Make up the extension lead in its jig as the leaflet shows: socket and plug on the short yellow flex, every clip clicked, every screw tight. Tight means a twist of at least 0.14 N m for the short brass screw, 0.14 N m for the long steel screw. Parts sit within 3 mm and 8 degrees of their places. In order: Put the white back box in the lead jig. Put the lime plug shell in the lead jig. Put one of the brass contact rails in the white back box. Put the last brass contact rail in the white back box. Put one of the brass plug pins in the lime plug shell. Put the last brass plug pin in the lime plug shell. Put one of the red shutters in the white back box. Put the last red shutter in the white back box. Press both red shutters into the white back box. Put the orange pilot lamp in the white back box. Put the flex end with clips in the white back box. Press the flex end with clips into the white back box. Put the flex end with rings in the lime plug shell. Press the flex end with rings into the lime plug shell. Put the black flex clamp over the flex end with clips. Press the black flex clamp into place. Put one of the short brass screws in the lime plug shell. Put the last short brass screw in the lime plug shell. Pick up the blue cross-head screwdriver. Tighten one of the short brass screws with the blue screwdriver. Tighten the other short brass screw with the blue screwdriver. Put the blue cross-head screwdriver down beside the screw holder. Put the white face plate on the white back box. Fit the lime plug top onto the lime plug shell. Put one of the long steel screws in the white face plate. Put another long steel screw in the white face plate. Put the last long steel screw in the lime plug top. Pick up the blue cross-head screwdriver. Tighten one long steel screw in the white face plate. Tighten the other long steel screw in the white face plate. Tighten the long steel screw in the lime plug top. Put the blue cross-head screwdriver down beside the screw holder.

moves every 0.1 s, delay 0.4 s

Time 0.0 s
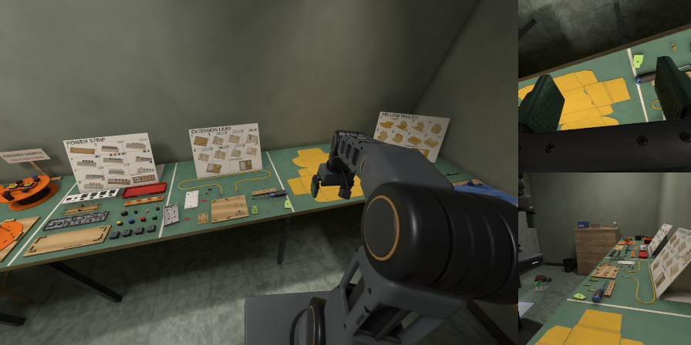C541 R562611353500600500400500493094e545539273

hold
B504500504
B515500513
B530501526
R499501503 B544502539
B553502546
B557503548
B558503549
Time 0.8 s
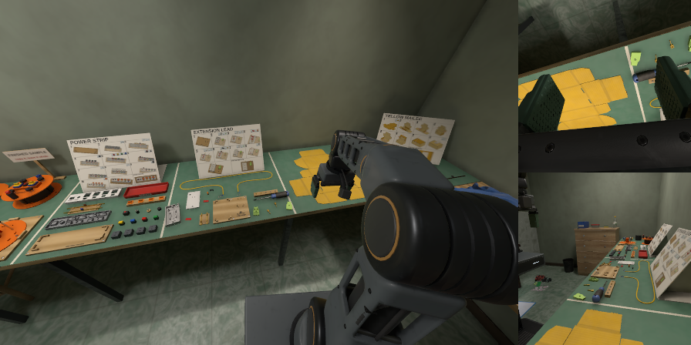C541 R562611354500600501400500493094e545539272

B554502546
B546502537
B534501528
B519501516
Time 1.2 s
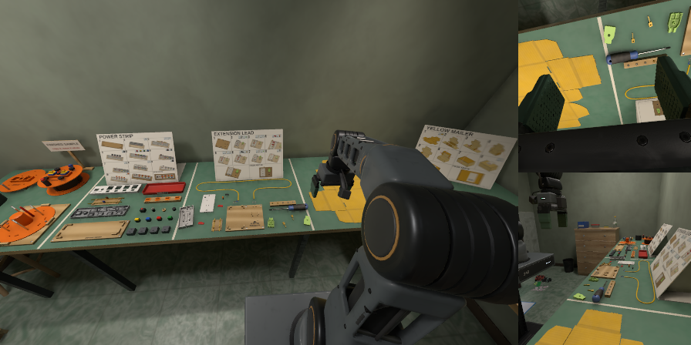C541 R562612354500600501400500493094e545539273

R501499498
hold
hold
hold
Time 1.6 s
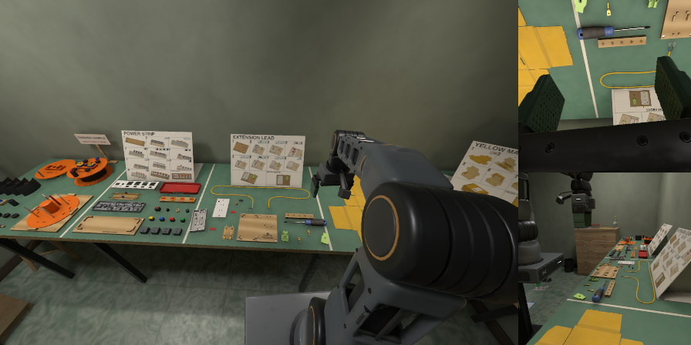C541 R562612353500600500400500493094e545539272

R480508502500500500490
R459515503
R443521504500499500500
R438523504
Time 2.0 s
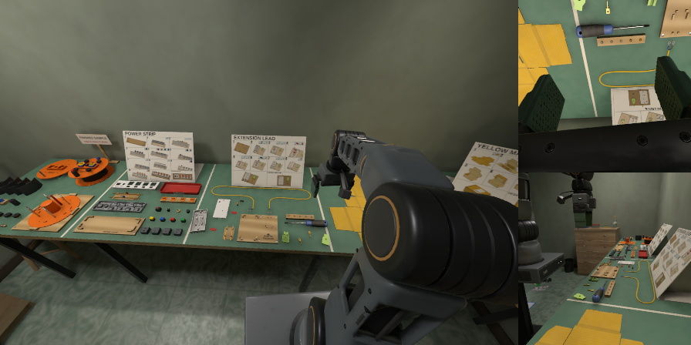C541 R562611353500600500400500493094e545539273

R436524505500499500500
R435525505
R434525505500499501500
R434524505500498501500
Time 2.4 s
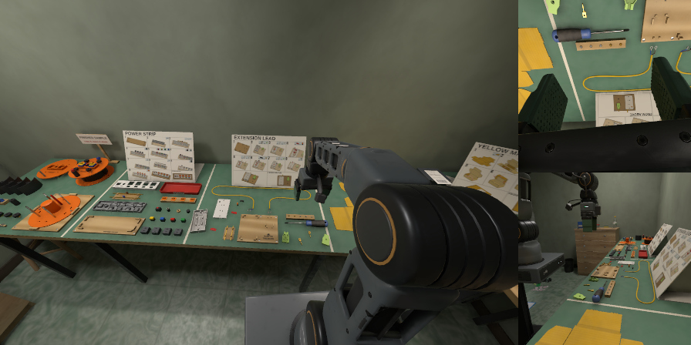C541 R540619355501600501400501492084e542539275

R435524505
R435524506
R434524506500499501500
R434525505
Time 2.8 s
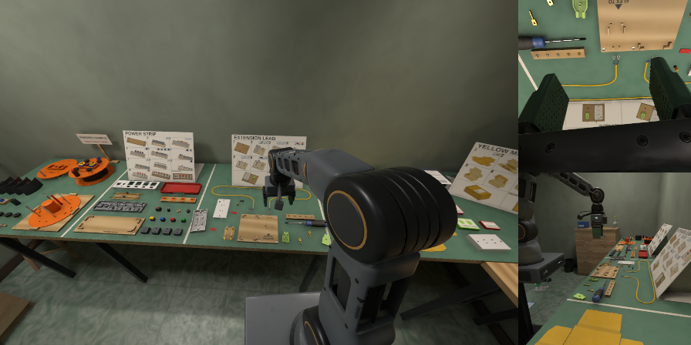C541 R516629356501600500400501491084e538541281

R434525505
R434524505500499501500
R434524506
R434525505501499501500
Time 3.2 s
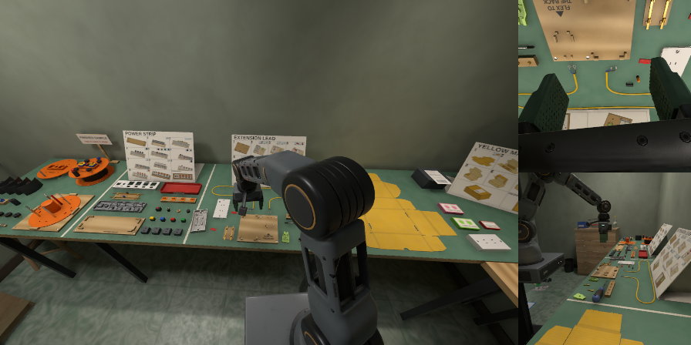C541 R484641358501600500401501489084e522548295

R434525505501499501500
R435524505500499500500
R441522505500499500500
R450519504
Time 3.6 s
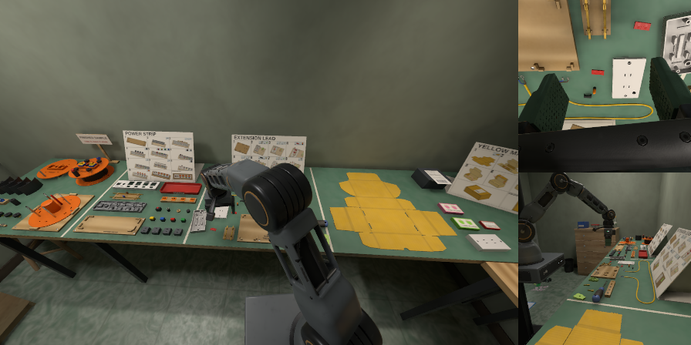C541 R460650360501600500401501488084e510558302

R471511503
R490504502
hold
hold
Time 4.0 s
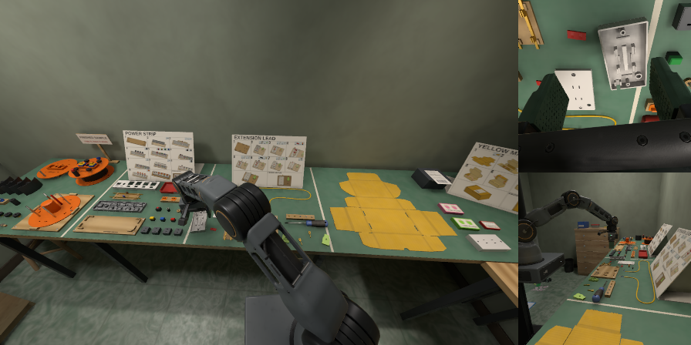C541 R433660361501600500401501486084e493576307

R500511507
R500522513500499501500
R499528515
R499525514
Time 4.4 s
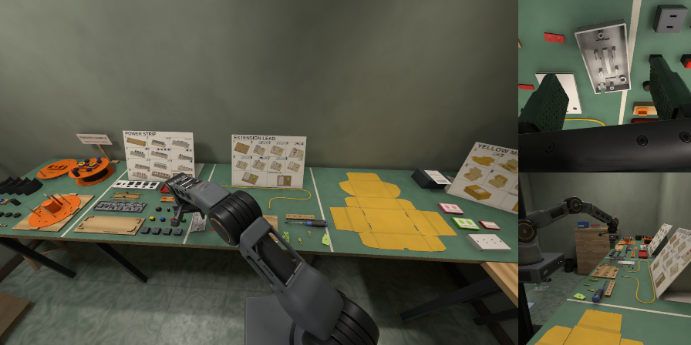C541 R428661361501600500401501486084e489584309

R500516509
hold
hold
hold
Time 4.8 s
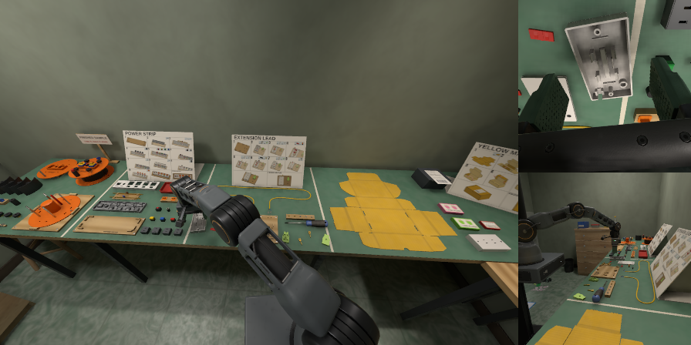C541 R428672367500600500401500485084e487594313

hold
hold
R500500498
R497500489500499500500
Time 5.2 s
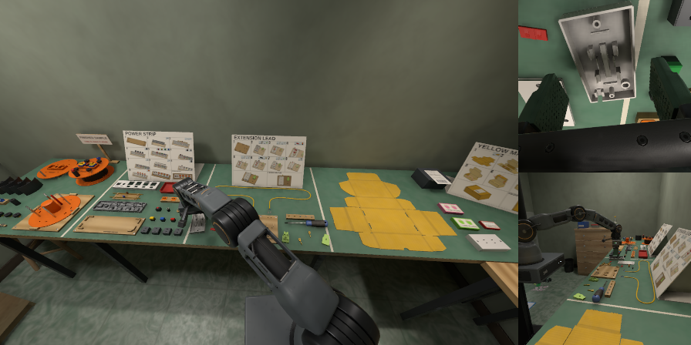C541 R428673368500600500401500485084e487596313

R494501479500498500500
R494505478500497500500
R495509482500497500500
R498507490
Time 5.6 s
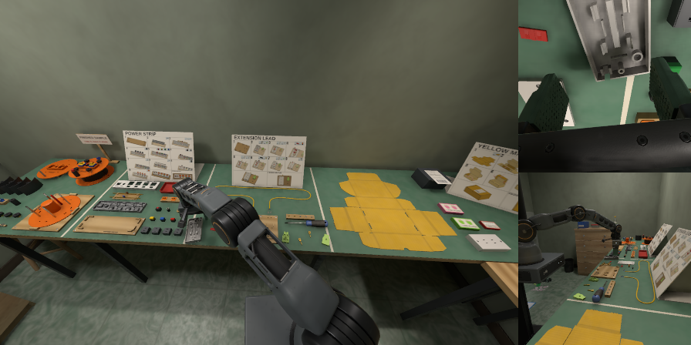C541 R428673367500600500401500485084e487595313

hold
hold
hold
R501504492
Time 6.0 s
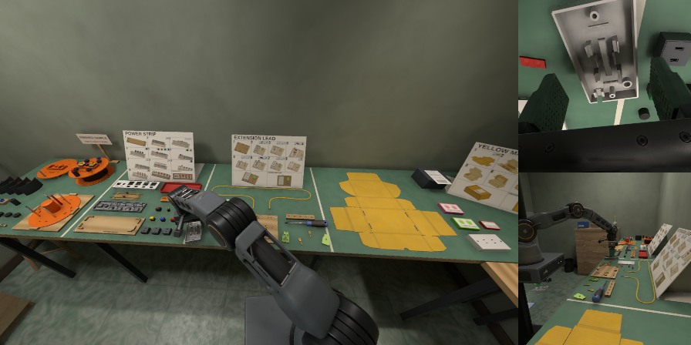C541 R426676358500600500402500482084e486591309

R503508484
R503510483
R502511488
R501512494
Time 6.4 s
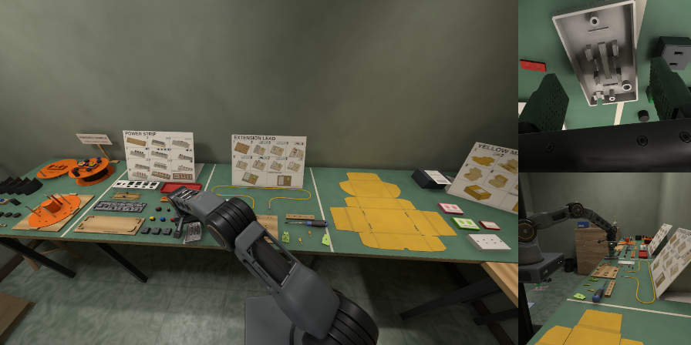C541 R426677357500600500402500482084e486590308

R501513498
R500513499
R500511500
R500507500
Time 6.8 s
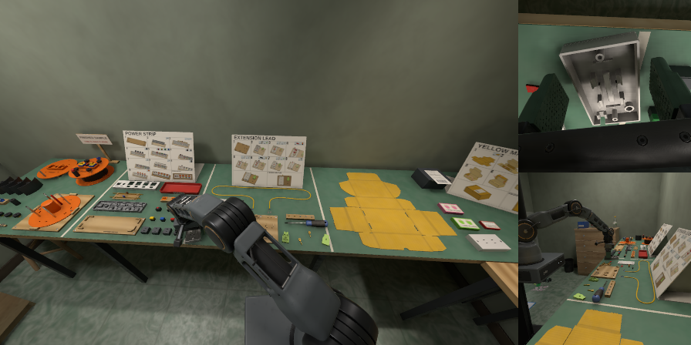C541 R427681352500600500402500482084e485588307

hold
hold
R500498500
R500494500
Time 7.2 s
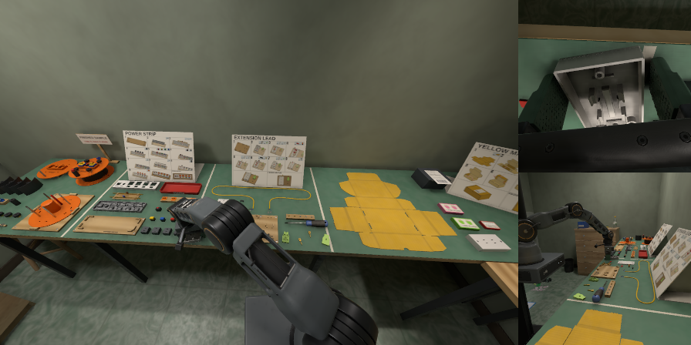C541 R427686352500600500402500482084e484591307

R500494500500500500475
hold
hold
hold
hold
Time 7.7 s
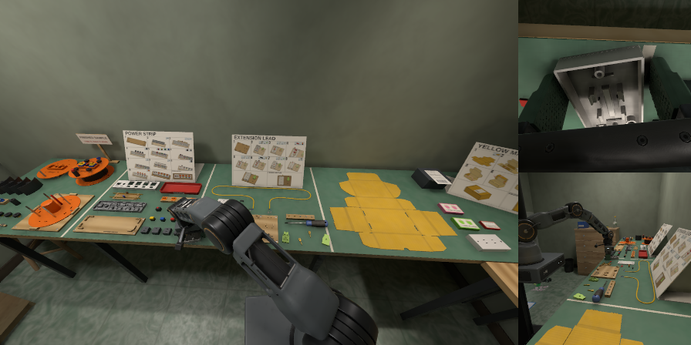C541 R427684352500600500402500482084e484590307

hold
hold
hold
R500500500500500500490
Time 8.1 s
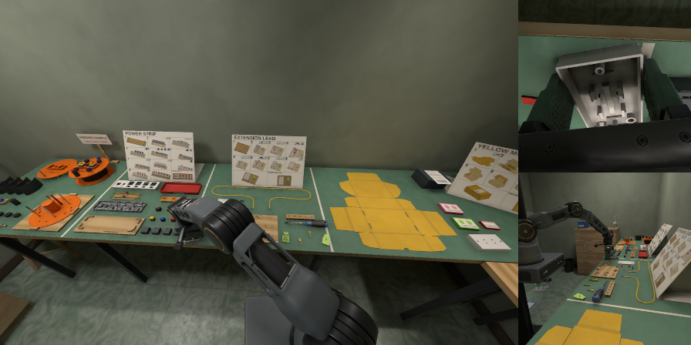C541 R427684352500600500402500482068e484590307

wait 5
R501486500
R505473500
R523471501500502500500
R544479502499505500500
R559488504499506500500
R565496503500507499500
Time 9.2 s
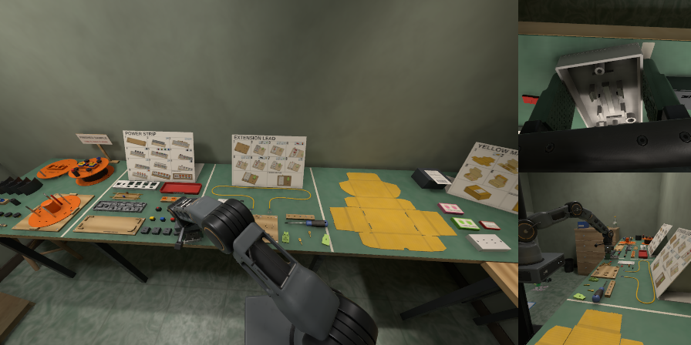C541 R427680352500600500402500482067e486586306

R566501503500507499500
R567501503500507500500
R567500503500506500500
R564500503500506499500
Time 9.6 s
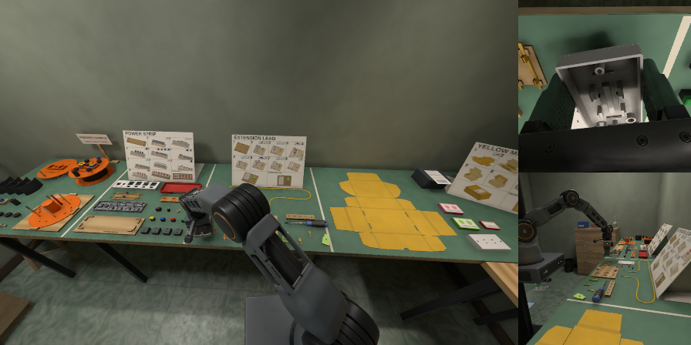C541 R447673353499600500401499488067e498570306

R554501503500506499500
R543501502500505499500
R524500501
hold
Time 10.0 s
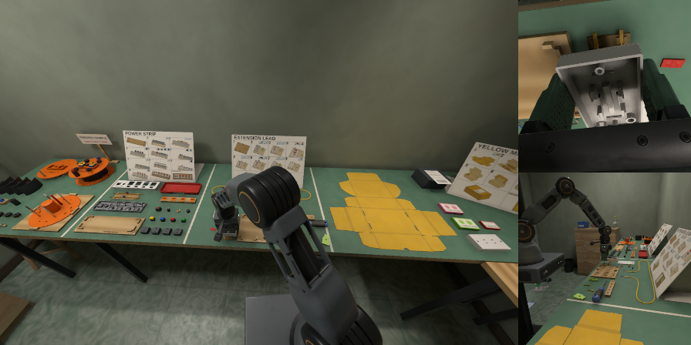C541 R472673354499600500400499497067e508562307

hold
hold
R500507501
R500514501
